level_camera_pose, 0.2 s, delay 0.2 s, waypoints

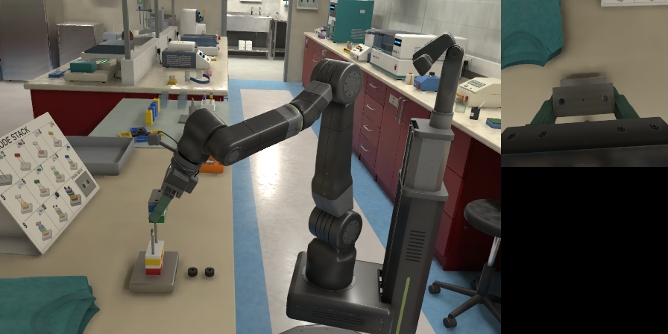R -195 484 938, -50 87 -3, -5 0 100, 70. Base. Camera 664, 2 37 93, 100 -4 0
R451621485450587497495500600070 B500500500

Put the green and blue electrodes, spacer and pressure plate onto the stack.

R448624483449586498495500600064 B500499500
